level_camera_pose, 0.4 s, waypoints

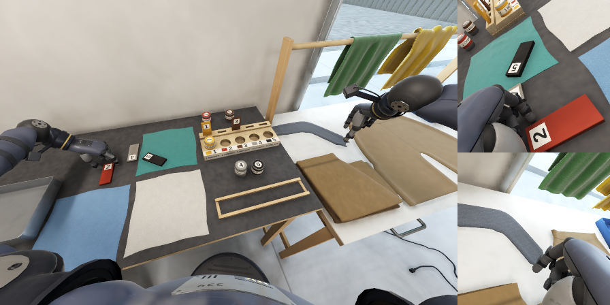R 412 359 399, -1 100 0, 43 0 90, 38, tips 15 10 124, 15 83 126, 6 44 74, -10 40 66, -22 39 60. L -503 518 366, 2 100 -8, -95 0 -32, 26, tips 15 -21 125, 15 -81 125, 6 -44 74, -10 -40 66, -22 -39 59. Base. Head 5 50. Camera 1392, 0 76 64, 100 0 0
R603590350499600500543500590038t500500500i500500500m500500500r500500500l500500500 L374629342502600492405500468026t500500500i500500500m500500500r500500500l500500500 B500500500 E500500

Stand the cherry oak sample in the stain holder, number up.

R603590350499600500543500590039t500499500r500501499 L374630342502600491405500468006t500492498i501508499m500500497r500500497l501500498 E501500
